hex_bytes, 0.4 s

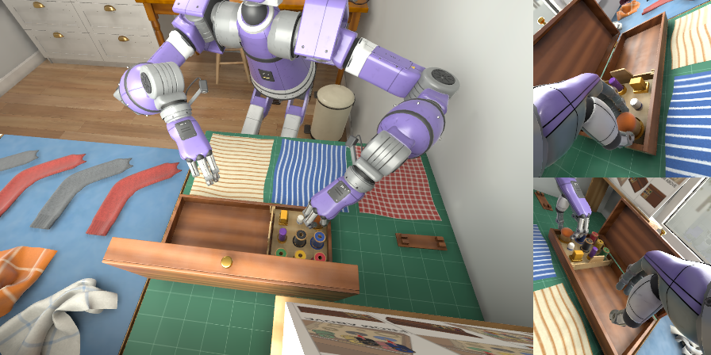R -143 476 362, 8 99 -15, 48 -17 -86, 35, tips 15 22 124, 23 72 126, 6 72 125, -10 40 66. L 131 560 283, -2 100 -3, 88 3 48, 30, tips 15 -23 124, 24 -68 125, 7 -67 125, -10 -42 56. Base. Camera 1379, 0 81 59, 100 0 0

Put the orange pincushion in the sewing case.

800800800800800800A328008008008008008008008008008008008007FE80481F800800800D74800800800800800800800800800800800800800800800
